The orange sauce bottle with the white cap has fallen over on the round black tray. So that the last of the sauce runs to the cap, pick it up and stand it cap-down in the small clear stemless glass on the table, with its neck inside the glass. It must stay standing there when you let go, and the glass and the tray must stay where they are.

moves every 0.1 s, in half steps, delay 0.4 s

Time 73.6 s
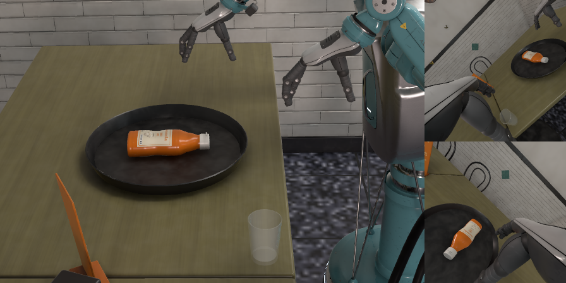C530 R489676651500600500400500503096t515488623i521606624m504606625e529644720 L543654550500600500600500497096t515512623i521394624m504394625e612658527

hold
R501500513 L503500501502504504500
R501500532 L506502499502510510500
R502500549 L511506500504514520500
R501500558 L518512501507518527500
R501500554 L522520501509518531500
R503500542 L523526503512516532500
R502500525 L521534504512514534500
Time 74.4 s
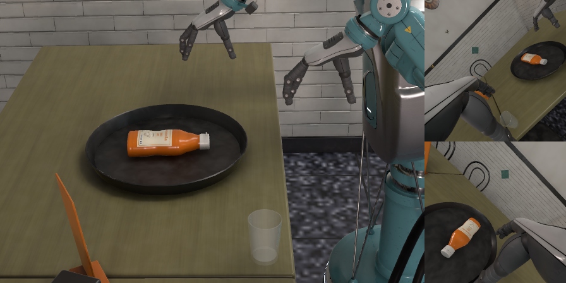C530 R489676654500600500400500503096t515488623i521606624m504606625e529644723 L543655550497600501600503494096t515512623i521394624m504394625e614659528

R500500511 L520540507513512536500
L518544512513510536500
L513548516513510536500
L506552524511508536500
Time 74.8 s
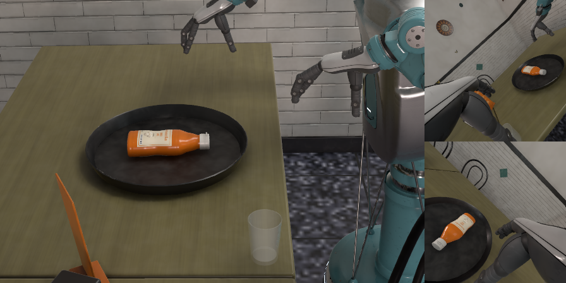C530 R489676665500600500400500503096t515488623i521606624m504606625e530646733 L547658550476597508595525483096t515512623i521394624m504394625e627671533

L499554529509506535500
L492554536507506536500
L482554545507506536500e490586604
L470554556504506535500
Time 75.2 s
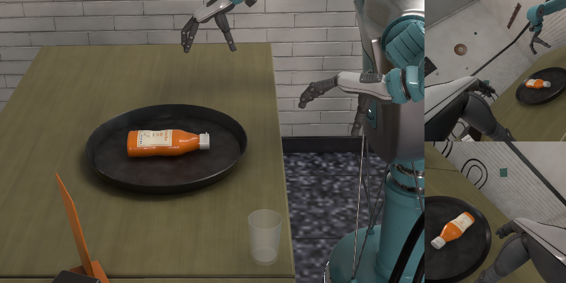C530 R489676666500600500400500503096t515488623i521606624m504606625e530646735 L549668554450584521582553479096t515512623i521394624m504394625e637691547

L459552566502508534500
L446544571500510530500
L435538576497510528500e456542571
L428530576492510523500e474520535
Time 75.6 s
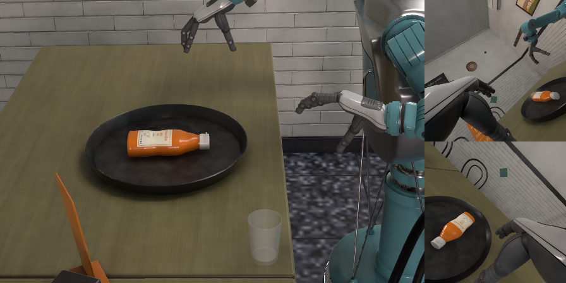C530 R489676666500600500400500503096t515488623i521606624m504606625e530646735 L547678561433569526566572479096t515512623i521394624m504394625e637711567

L424524576490512517500e490502491
L423520574488514514500e490492452
L421520573485514511500e467498444
L418516572483514507500e436508453
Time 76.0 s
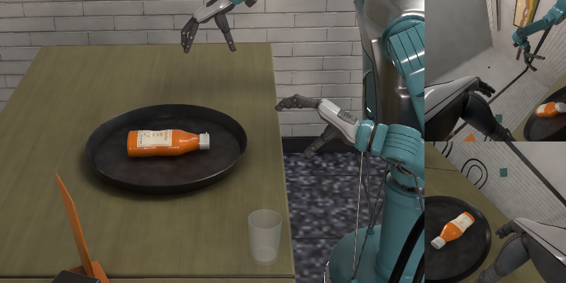C530 R489676666500600500400500503096t515488623i521606624m504606625e530646735 L533687578420551531544586475096t515512623i521394624m504394625e629723587

L416512573482516503500e412510462
L414508569481518502500e397506464
L416508567478518499500e387500466
L414508563476520495500e382492468
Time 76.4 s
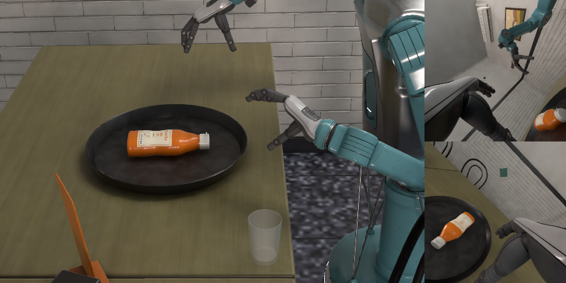C530 R489676666500600500400500503096t515488623i521606624m504606625e530646735 L517691594418545535532587463096t515512623i521394624m504394625e624724581

L415508560475520491500e377480472
L419508554472520490500e379470478
L424510550471520488500e382462483
L428512544471520484500e387456490
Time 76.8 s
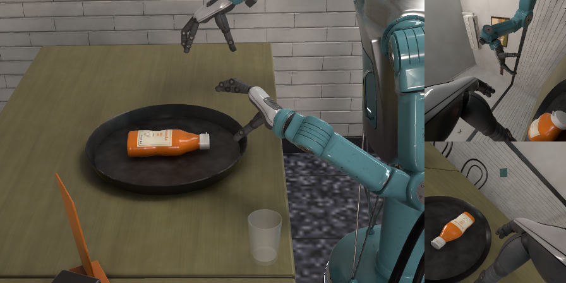C530 R489676666500600500400500503096t515488623i521606624m504606625e530646735 L499693609422550539526581447096t515512623i521394624m504394625e604725575

L433512537471520482500e394450496
L440514532472520481500
L445516528472518480500
L451518523471516478500
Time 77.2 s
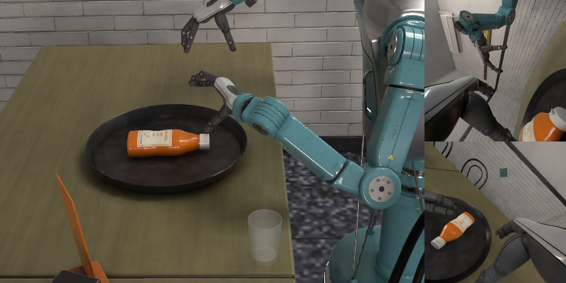C530 R489676666500600500400500503096t515488623i521606624m504606625e530646735 L483695622432562539521568429096t515512623i521394624m504394625e579720571

L457520521471516478500
L462522518471514478500
L467522519470514480500
L472522516468514481500
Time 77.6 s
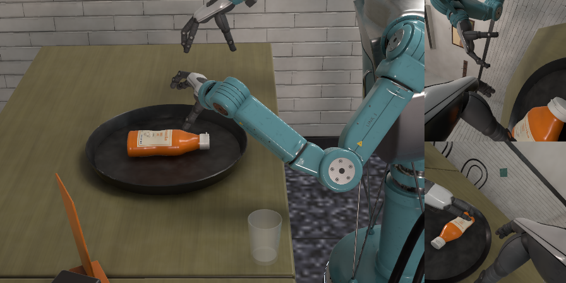C530 R489676666500600500400500503096t515488623i521606624m504606625e530646735 L471698629447577534517549415096t515512623i521394624m504394625e558710572

L476524515469514483500
L481522512470512487500
L487520510473512492500
L492514508479512496500
